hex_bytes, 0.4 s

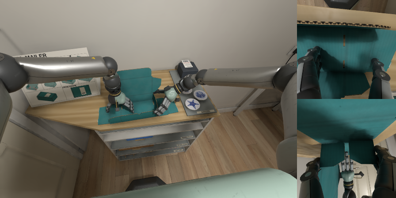R 36 559 441, -80 58 -14, 17 0 -99, 126, tips 0 -74 143, 23 75 145, 0 79 141, -23 79 141. L -172 590 412, -1 100 0, -99 -1 -14, 126, tips 0 76 145, 23 -73 147, 0 -74 147, -23 -74 147. Base. Head -8 50. Camera 609, 0 77 64, 100 0 0

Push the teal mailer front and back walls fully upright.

8008008008008008001998008A683A8007407FD8007178688007498598008008008008008000008008008008007F37FD800800800800800800800800800800800
